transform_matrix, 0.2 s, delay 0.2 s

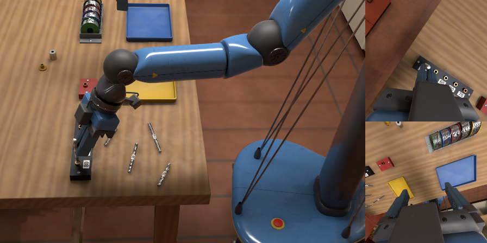R 630 4 191, 0 0 -100, 0 -100 0, 94. L 658 449 66, 38 24 -89, 53 -85 0, 7. Camera 420 1193 925, 2 -71 -71, -99 -8 6
right matrix: 1.000 0.000 0.000 0.630 0.000 -1.000 0.000 0.004 0.000 0.000 -1.000 0.191; gripper: 0.094
left matrix: 0.757 0.531 0.381 0.658 0.473 -0.847 0.242 0.449 0.451 -0.002 -0.892 0.066; gripper: 0.007

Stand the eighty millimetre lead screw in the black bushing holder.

right matrix: 1.000 -0.001 0.000 0.630 -0.001 -1.000 0.000 0.004 0.000 0.000 -1.000 0.191
left matrix: 0.757 0.531 0.382 0.658 0.473 -0.847 0.241 0.449 0.451 -0.002 -0.892 0.057; gripper: 0.000
